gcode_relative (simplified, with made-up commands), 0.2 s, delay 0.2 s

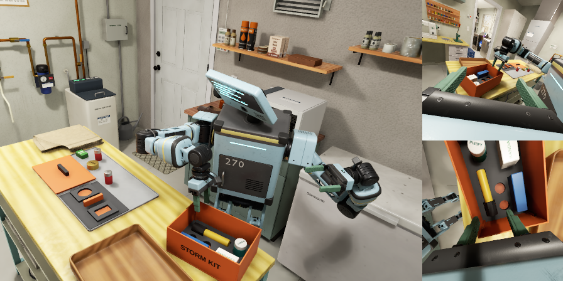R 448 -109 1145, 9 14 -99, 96 -27 5, 59. L 339 288 1304, 41 -91 -8, -91 -42 4, 110. Base. Camera 1329 104 1890, -87 -20 -45, -27 96 9

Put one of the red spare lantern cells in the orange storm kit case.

T1 G91 G1 X1.0 Y-46.3 Z-5.8 A0.3 B-7.3 C-1.4 S59.2
